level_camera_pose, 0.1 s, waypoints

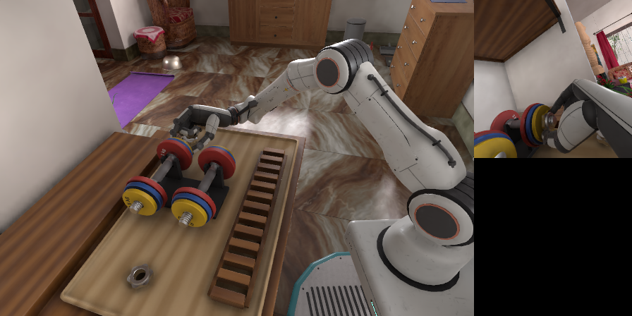R -191 510 677, -49 35 -80, -82 -48 30, 27, tips 20 32 176, 22 98 177, 9 62 97, -14 58 87, -31 57 79. Base. Camera 596, -3 65 76, 100 4 0
R452627419451535420418452530027t500500500i500500500m500500500r500500500l500500500 B500500500

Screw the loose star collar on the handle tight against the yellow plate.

R452628418451535420417452530011t502508499i500494499m500500496r499501497l501501497 B501501500
